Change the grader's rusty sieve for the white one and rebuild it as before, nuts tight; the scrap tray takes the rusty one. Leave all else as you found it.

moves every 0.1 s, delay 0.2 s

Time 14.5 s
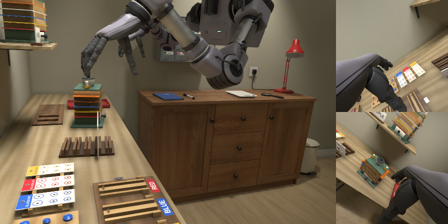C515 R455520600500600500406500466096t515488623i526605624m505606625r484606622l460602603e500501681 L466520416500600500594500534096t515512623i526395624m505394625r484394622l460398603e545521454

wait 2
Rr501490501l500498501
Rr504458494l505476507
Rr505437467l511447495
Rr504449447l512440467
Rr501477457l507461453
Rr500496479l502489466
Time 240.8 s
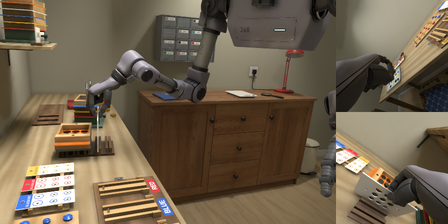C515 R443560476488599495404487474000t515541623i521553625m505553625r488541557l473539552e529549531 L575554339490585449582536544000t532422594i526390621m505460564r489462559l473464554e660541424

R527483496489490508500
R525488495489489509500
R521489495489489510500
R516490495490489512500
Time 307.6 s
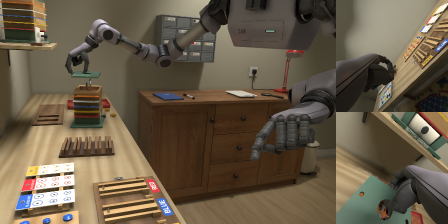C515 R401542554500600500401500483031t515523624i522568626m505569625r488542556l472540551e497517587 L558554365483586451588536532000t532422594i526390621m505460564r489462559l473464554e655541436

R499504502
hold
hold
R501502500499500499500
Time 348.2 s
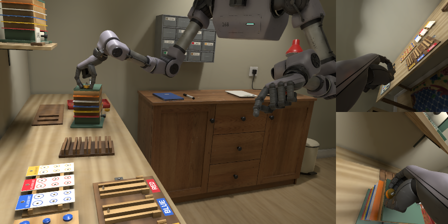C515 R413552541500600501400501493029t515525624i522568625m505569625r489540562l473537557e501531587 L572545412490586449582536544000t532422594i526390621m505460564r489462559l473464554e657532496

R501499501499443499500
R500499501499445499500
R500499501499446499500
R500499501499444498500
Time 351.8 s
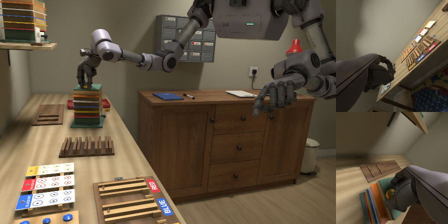C515 R412553541500600501414500552028t514525625i522569625m505568625r488541557l473538552e501527572 L572545412490585449582536544000t532422594i526390621m505460564r489462559l473464554e657532496

R501499500500444500500t501499500m500501500r500500503l500500503
R501500500499446500500r500499504
R501500500499445499500
R501499501499444499500r500500502l500499502
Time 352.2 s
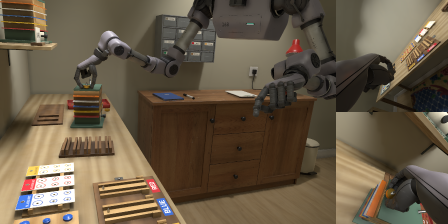C515 R413552541500600501404500472029t514525625i522569625m505568625r489541560l473538555e500530592 L572545412490586449582536544000t532422594i526390621m505460564r489462559l473464554e657532496

R500499502499445499500r500500502
R500499502499446499500r500500502
R500499501499446498500i500501500r500500502l500500501
R499499501499445498500t500505500i500498501m500497501r500500503l500500502
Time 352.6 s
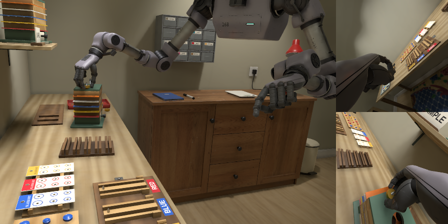C515 R413553541499600502456501410030t515524625i522569625m505569625r489540563l473537557e488522604 L572545412490585449582536544000t532422594i526390621m505460564r489462559l473464554e657532496

R498499502499446499500t500506500i500496501m500496501r500500502l500500502
R500499500499457499500t500506500i500495500m500495500
R502499500500480499500t500503499i500497499m500498499
R502499500501496499500t501511496i500495498m500495497r500500498l500500499
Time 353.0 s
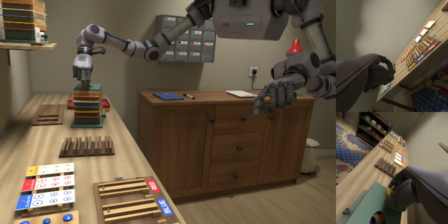C515 R413552542499600500534500406025t515528625i522567626m505567626r489540566l473537559e476509591 L572545412490585449582536544000t532422594i526390621m505460564r489462559l473464554e657532496

Rt501518494i500494498m500493497r500500497l500500497
R499500499500513500500t502517495m500492497
R500500499500534500500t502518494i500494498r500500497
R500500499500548500500t502519494i499493498m500491497r500500497l500500498
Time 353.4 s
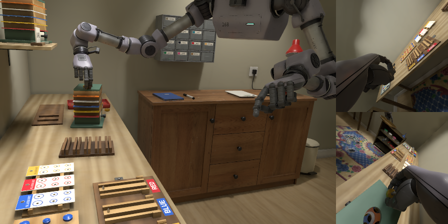C515 R413552542500600501540501408021t515529624i522564625m505566625r489540564l473537557e476510591 L572545412490585449582536544000t532422594i526390621m505460564r489462559l473464554e657532496

R500500498500553501500l500500498
R500500498500555501500r500500497l500500498
R499500498499555501500l500501498
R499500498499555501500
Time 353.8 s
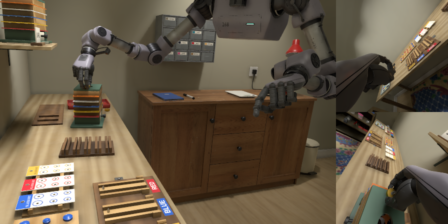C515 R413553541500600502471501404021t515529624i522564625m505566625r489540560l473537555e488522604 L572545412490586449582536544000t532422594i526390621m505460564r489462559l473464554e657532496

R498500498500555501500m500491496r500501498l500501498
R498500499501556500500
R498500499501555500500
R498500500501556500500r500501499l500501499
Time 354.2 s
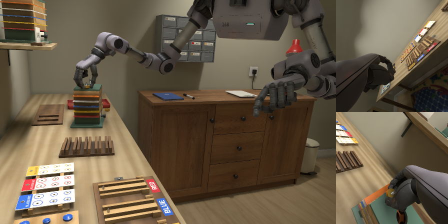C515 R413553541500600500410500457020t515529624i522564625m505566625r488541558l473539553e500531592 L572545412490585449582536544000t532422594i526390621m505460564r489462559l473464554e657532496

R498500500501555500500
R498500500502554500500t501510497i500497499m500495498
R498499500502556500500t500501500i500500501m500500501r500499501l500499501
R499499501502543500500t500499500i500501500m500501500
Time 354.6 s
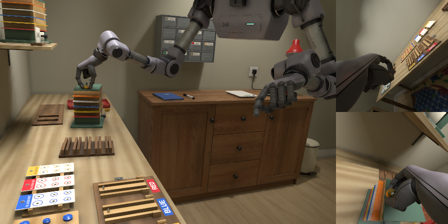C515 R412553541500600499407500537021t515529624i522564625m505566625r488542557l472539552e501527572 L572545412490585449582536544000t532422594i526390621m505460564r489462559l473464554e657532496

R500499501501522500500
Rt501500499i500501499m500501499
Rt501500500i500502500
Rt500499500i500503500m500502500
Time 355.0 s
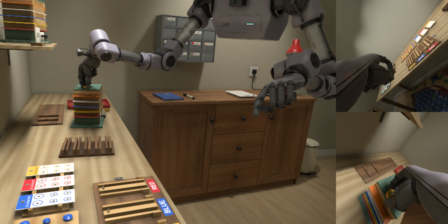C515 R412552541499600500436500577025t515526624i522565625m505567625r488541557l473538553e497521564 L572545412490585449582536544000t532422594i526390621m505460564r489462559l473464554e657532496

R500500499501488499500
R501501499500466499500i500501500m500501500
R502501500500451499500t500499500r500500503l500500502
R502501501500446500500i500501500r500499505l500499504
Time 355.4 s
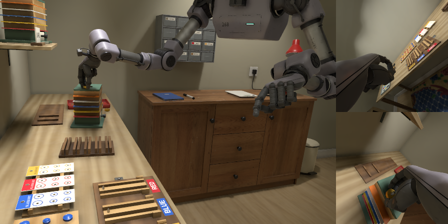C515 R412552540500600500420500560028t515526624i522568625m505569625r488541558l473538553e500525568 L572545411490585449582536544000t532422594i526390621m505460564r489462559l473464554e657532496

R500500500499444500500r500499506l500499505
R501499500499444500500r500500505l500499504
R501500501499445500500
R501500501499445499500r500500502l500500502
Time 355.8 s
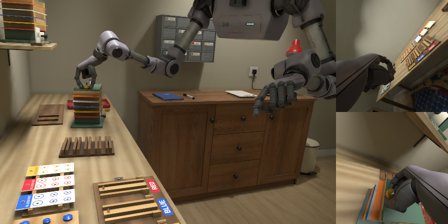C515 R413553541500600501400500493029t515525624i522569625m505569625r489540563l473537557e501531587 L572545412490586449582536544000t532422594i526390621m505460564r489462559l473464554e657532496

R501499501499444499500
R501499501499444499500t499499500
R501499501499445499500
R500499501499444499500
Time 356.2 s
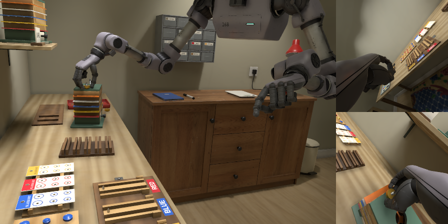C515 R413553541500600502438501422029t515525624i522569625m505569625r489540566l473537559e491524603 L572545412490586449582536544000t532422594i526390621m505460564r489462559l473464554e657532496

R499499502499445499500t500503500i500498500m500497500
R499499502499445499500t500504500i500497500m500496500
R500499500499458499500t500504500m500496500
R501498499499479499500t500504500i500497500m500501500
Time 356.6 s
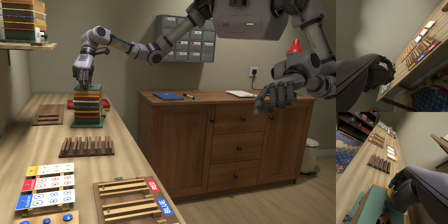C515 R413553542499600501515502401027t515526624i522568625m505568625r489540566l473537559e478512595 L572545412490585449582536544000t532422594i526390621m505460564r489462559l473464554e657532496

R502499500500495499500t500499500i500501500m500501500
Rt501508498i500498500m500497499r500500499l500500499
R500500499500513500500t502515496i500495499m500492498r500500497l500500498
R500501499500534500500t502521494i499492498m500490497l500500497
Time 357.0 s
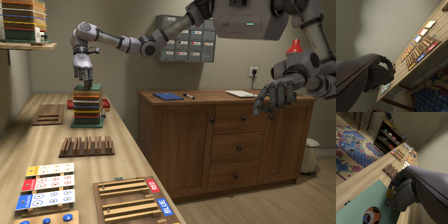C515 R413552542500600500542500409026t515526624i522566625m505567625r489540566l473537559e475508590 L572545412490585449582536544000t532422594i526390621m505460564r489462559l473464554e657532496

R501501499500548500500t501514496i500496498m500495498r500500497
R501501498500553500500t501515496i500494498m500494498r500500497l500500498
R500501498500554500500t502517495m500492497l500500498
R500500498499555501500t503519494i499493498m500491497r500500497l500500498
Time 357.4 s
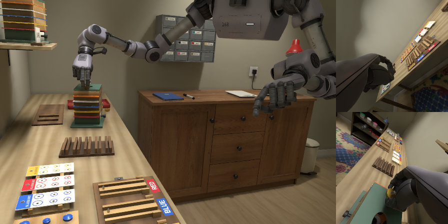C515 R413552542500600501491501400022t514528624i522565624m505566625r489540562l473537557e485519603 L572545412490586449582536544000t532422594i526390621m505460564r489462559l473464554e657532496

R499501498499555501500t503520494i499492498r500501497l500500498
R499501498500555501500l500501498
R498500498501555501500r500501498l500501498
R498500499501555501500
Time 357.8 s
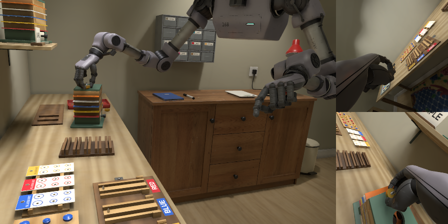C515 R413553541501600500420500439022t514528624i522564624m505565625r488540558l473537554e497529597 L572545412490585449582536544000t532422594i526390621m505460564r489462559l473464554e657532496

R498501499501555500500
R498500500501556500500i500494499r500501499l500501499
R498500500502556500500t502510498i500497500m500495499
R499500500502556500500t500501500i500501500m500500501r500500501l500500501
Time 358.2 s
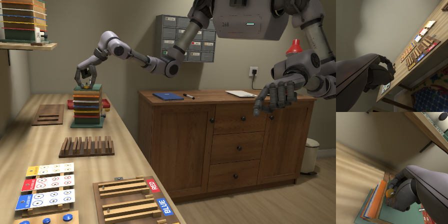C515 R413553541501600499401501517021t514529624i522564624m505565625r488541557l473538552e502529576 L572545412490585449582536544000t532422594i526390621m505460564r489462559l473464554e657532496

R499500501502543501500t500499500m500501500r500499501l500499501
R500500501502521500500
Rt500499500i500501500m500501499
Ri500502500
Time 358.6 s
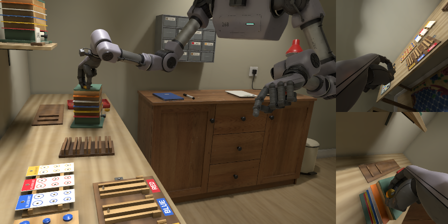C515 R412552541499600500435500576024t514527624i522564624m505566625r488541557l473538553e497521563 L572545411490585449582536544000t532422594i526390621m505460564r489462559l473464554e657532496

R501500500500500500500t500499500i500502500m500501500
Rm500501500
Ri500499500
R500500499500487500500t500499500i500500501r500500502l500500501
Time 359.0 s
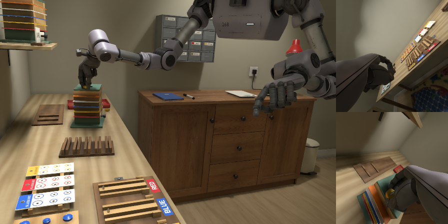C515 R412552541500600500436500577027t514526624i522566624m505568625r488541557l473538553e497521563 L572545412490585449582536544000t532422594i526390621m505460564r489462559l473464554e657532496

R500501499500465500500i500501501m500501501r500499505l500499504
R501501500500451499500i500502500m500501500r500499505
R501500501500446500500r500500504l500500503
R501500500499445500500t501500500i500501500r500500502
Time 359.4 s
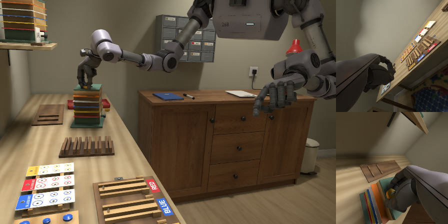C515 R412553541500600501410500543028t514525624i522567625m505569625r489540562l473537556e501527572 L572545412490586449582536544000t532422594i526390621m505460564r489462559l473464554e657532496

R502500500499445500500l500500501
R501500501499444500500r500500501l500500501
R501500501499445499500t500499500
R501500501500444499500t499499500
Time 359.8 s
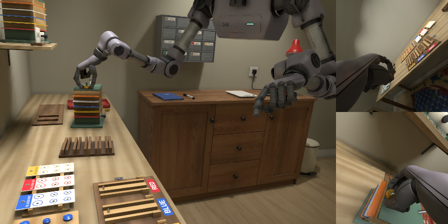C515 R413553541500600501407500463029t516525624i522568625m505569625r489540564l473538558e500530592 L572545412490586449582536544000t532422594i526390621m505460564r489462559l473464554e657532496

R501500502499444499500
R500500502499445499500
R500500502499445499500
R500499501499446499500t500503500i500497500m500498500r500500502l500500502
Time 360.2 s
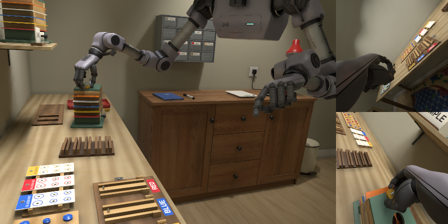C515 R413553541499600502466502406029t515525624i522568625m505569625r489540564l473538558e488521604 L572545412490585449582536544000t532422594i526390621m505460564r489462559l473464554e657532496

R499500502499445499500t500504500i500496500m500496500
R500499501499456498500t500504500i500496500l500500501
R501499500499479498500t499499500i500499500m500501500
Rt500506499i500497499m500499500r500500499l500500499
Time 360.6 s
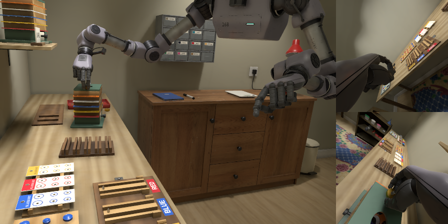C515 R413553542499600501533501406025t516527624i522567625m505567625r489540566l473538560e476509591 L572545412490585449582536544000t532422594i526390621m505460564r489462559l473464554e657532496

R500500500500501500500t501511497i500496499m500497499r500500497l500500497
R499500499501514500500t501511497m500495498
R500500499501534500500t501512497i500495499m500494498r500500497
R501500499500548501500r500500497l500500498
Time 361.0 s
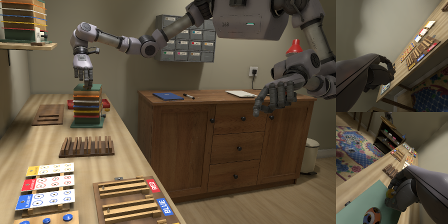C515 R413553542500600500540500408024t515528624i522565625m505567625r489540564l473538558e476509591 L572545412490585449582536544000t532422594i526390621m505460564r489462559l473464554e657532496

R500500499500554501500t501512497i499493498l500500498
R500500498499554500500t502514496m500494498r500500497l500500498
R500500498499555501500t503515496i499492498m500493498l500500498
R499500498500556501500r500501497l500501498
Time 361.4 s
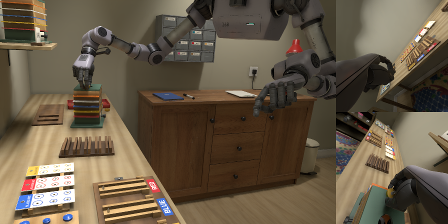C515 R413553541500600501471501404023t515528624i522565625m505566625r489540561l473538555e488522604 L572545412490586449582536544000t532422594i526390621m505460564r489462559l473464554e657532496

R498500498500555500500r500501497l500501498
R498500499500556500500l500501498
R498500499501556501500
R499501499501556501500r500501499l500501499
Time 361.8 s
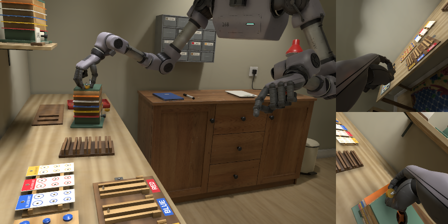C515 R413553541501600500410500456023t515528624i522565625m505566625r488541557l473539553e500530592 L572545412490585449582536544000t532422594i526390621m505460564r489462559l473464554e657532496

R498500499501555500500
R498500500501556499500
R498500500502555499500
R499500500502544500500t505516495r500501500l500501499
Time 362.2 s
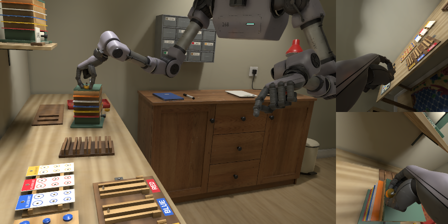C515 R412553541500600499407500537023t514528624i522564625m505566625r488542556l472539551e501527572 L572545412490585449582536544000t532422594i526390621m505460564r489462559l473464554e657532496

R500500501502521500500
Rt503512497i500497499
Rt503513497i500496499m500493497
R501500501t502514496
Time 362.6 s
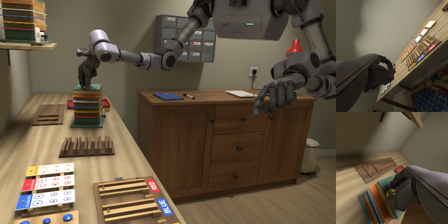C515 R412553541499600500436499577020t516529624i522563625m505566625r488543556l472540551e497521563 L572545411490585449582536544000t532422594i526390621m505460564r489462559l473464554e657532496

R501500501500487499500t501507498i500498499m500496498
R501500501500466499500t500500499i500499500m500500501
R502500501500451499500t500499500i500501500m500501500
R502500500500444500500
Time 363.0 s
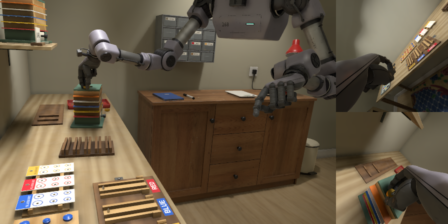C515 R412553541500600500421500561021t518529624i522564625m505566625r488543556l472540550e499525568 L572545411490585449582536544000t532422594i526390621m505460564r489462559l473464554e657532496

R502501500500443500500t498500500m500501500
R501500500500443500500t499500500i500501500m500501500
R501500500500444499500t499499500i500502500m500502500
R502500501500444499500t499499500
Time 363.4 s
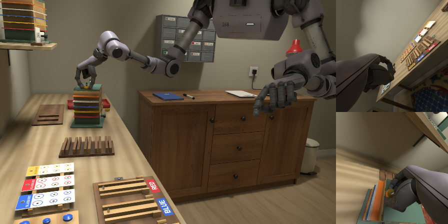C515 R413553541500600501401500483025t517526624i522565625m505568625r488543556l472540550e501531587 L572545412490586449582536544000t532422594i526390621m505460564r489462559l473464554e657532496

R501500502499444499500
R501500501499443499500t499500499
R501500501499444499500
R501500501499444499500
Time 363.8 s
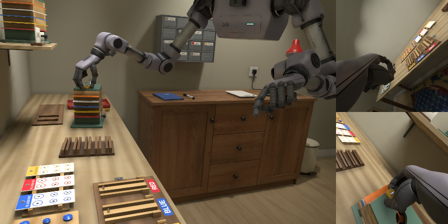C515 R413553541500600502438501422027t516526624i522567625m505569625r488543556l472540550e491524603 L572545412490586449582536544000t532422594i526390621m505460564r489462559l473464554e657532496

R500499501499444499500t499502501i500497500m500498501r501497510l501497509
R500499501499445499500i500496500m500496500
R500499500498457499500t499502501i500501500m500495500
R501499500499479499500t499501500i500498500m500499500
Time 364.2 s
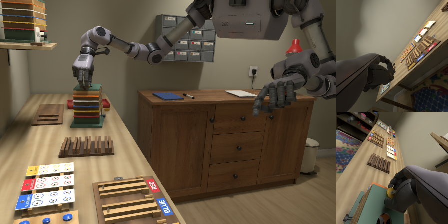C515 R413553542499600502515502401026t516527624i522566625m505568625r489541561l473538555e478512594 L572545412490585449582536544000t532422594i526390621m505460564r489462559l473464554e657532496

Rt500507498i500495499m500499499r500500499l500500499
Rt501510497m500497498r500500497l500500497
R500500500500510500500m500495498
R500500499500526500500t502510498i500495499m500494498r500500497l500500497
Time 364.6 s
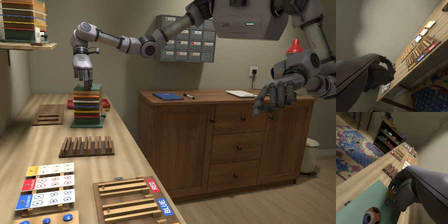C515 R413553542499600500542501409024t514527624i522565626m505567625r489540565l473537559e475508589 L572545412490585449582536544000t532422594i526390621m505460564r489462559l473464554e657532496

R501500499500538500500r500500497
R501500499500541500500t504511497i499493498l500500498
R501500499499542500500t505513497m500494499r500500497l500500498
R499500499499542501500t503514496m500493498l500501498
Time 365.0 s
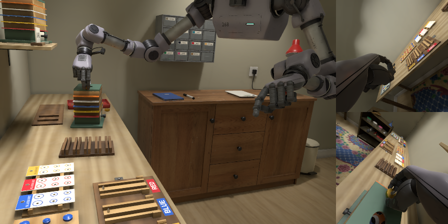C515 R413553542500600501495501400022t514528624i522564625m505566625r489540561l473537555e483517601 L572545412490586449582536544000t532422594i526390621m505460564r489462559l473464554e657532496

R498500499499533501500t502512497i500496499r500501497l500501498
R499500499500516500500t502510498m500494498l500501498
R499499500500505500500t503511497m500493498r500501498
Rt503513497i500495499r500501499l500501499
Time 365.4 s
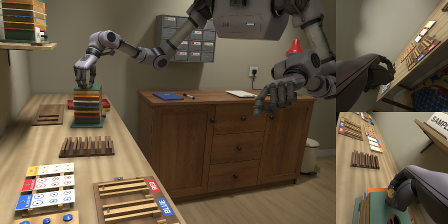C515 R414553541500600500451500413021t515529624i522563625m505566625r488541557l473538552e490523605 L572545412490585449582536544000t532422594i526390621m505460564r489462559l473464554e657532496

R499500500t503514496r500501499
R499500500500509500500m500493497r500502499l500501499
R499500499501526500500l500501499
R498500499501539500500
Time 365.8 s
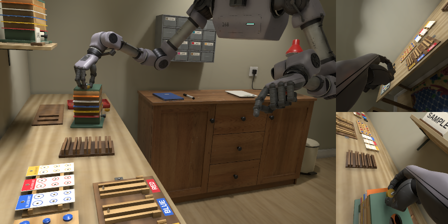C515 R413553541500600500446500416021t515529624i522563625m505566625r488542556l472539551e491524604 L572545412490585449582536544000t532422594i526390621m505460564r489462559l473464554e657532496

R498500499500543501500
R498500500500542501500
R498500500501543500500
R498500500501534500500
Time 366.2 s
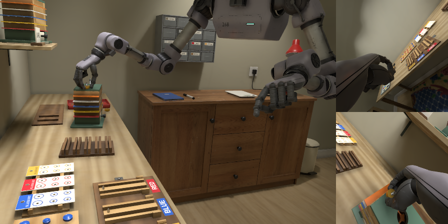C515 R413553541500600499408500461021t514529624i522563625m505566625r488543556l472540551e499530593 L572545412490585449582536544000t532422594i526390621m505460564r489462559l473464554e657532496

R499500501501516501500
hold
hold
hold
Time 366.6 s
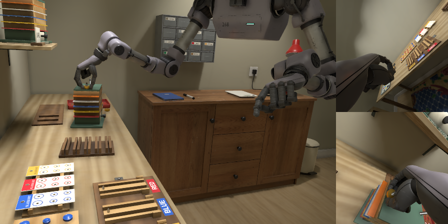C515 R413553540500600500400500491021t514528624i522562625m505567625r488543556l472540551e502531585 L572545411490585449582536544000t532422594i526390621m505460564r489462559l473464554e657532496

R499500502501518500500
R498500502500536500500t506514496i500497499m500492497
R499500501500543500500
R499500502501544500500
